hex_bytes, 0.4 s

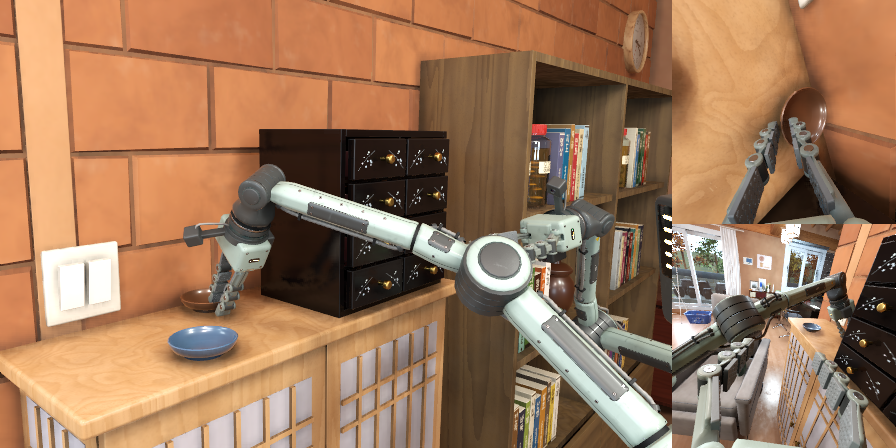R 245 178 838, -83 16 -53, -52 9 85, 86. L -191 277 907, -35 83 44, -52 -56 65, 18. Camera 303, 0 16 99, 100 -1 0

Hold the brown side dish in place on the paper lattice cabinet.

81E99CB5A58380E84475A87E73352F83280A7E6C8C
